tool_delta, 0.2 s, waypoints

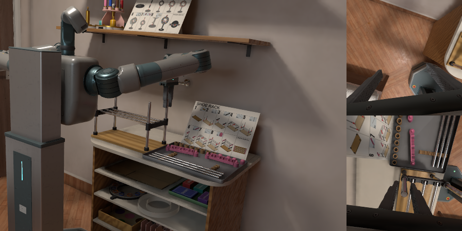R -5 346 1799, 0 100 0, -55 0 -84, 36. L -703 342 2000, 0 100 0, 99 0 -13, 128. Base. Camera 602, 2 22 98, 100 -8 0

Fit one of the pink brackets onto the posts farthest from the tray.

R500500485500500500500 L500500500 B500500500
